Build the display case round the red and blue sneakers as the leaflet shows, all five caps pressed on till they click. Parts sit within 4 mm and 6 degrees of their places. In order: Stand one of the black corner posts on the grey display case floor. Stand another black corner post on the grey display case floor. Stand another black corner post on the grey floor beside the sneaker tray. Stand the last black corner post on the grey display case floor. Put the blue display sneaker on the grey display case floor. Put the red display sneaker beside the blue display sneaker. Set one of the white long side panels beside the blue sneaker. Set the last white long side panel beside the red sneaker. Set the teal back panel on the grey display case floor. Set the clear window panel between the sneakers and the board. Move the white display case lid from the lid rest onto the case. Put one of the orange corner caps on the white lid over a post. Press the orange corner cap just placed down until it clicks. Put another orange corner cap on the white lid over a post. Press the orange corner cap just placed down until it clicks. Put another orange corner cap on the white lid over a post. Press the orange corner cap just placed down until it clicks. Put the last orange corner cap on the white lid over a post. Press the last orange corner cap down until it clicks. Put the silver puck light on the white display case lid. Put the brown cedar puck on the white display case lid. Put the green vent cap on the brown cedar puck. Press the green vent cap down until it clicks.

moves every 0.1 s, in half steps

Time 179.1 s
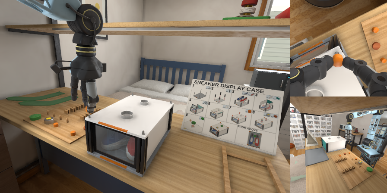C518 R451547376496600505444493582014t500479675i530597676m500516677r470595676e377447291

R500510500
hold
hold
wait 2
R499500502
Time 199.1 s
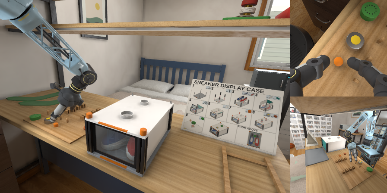C518 R391583423442581496493500600032t500471676i530623659m500527678r470622659e391456343

hold
R500500500
hold
hold
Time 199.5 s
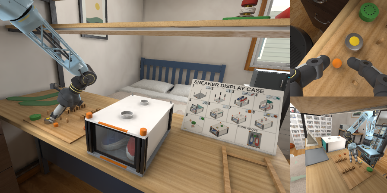C518 R391584423442581497493499600032t500471676i530623659m500527678r470622659e391456344

R501520498
R501538498
R501542498
R501530498
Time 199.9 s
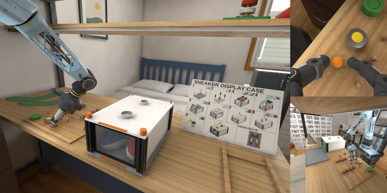C518 R391589423442581497493499600032t500471676i530623659m500527678r470622659e392457347

R501516498
hold
R500500500
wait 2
Rt500509500m500492501
Rt500516500m500492502
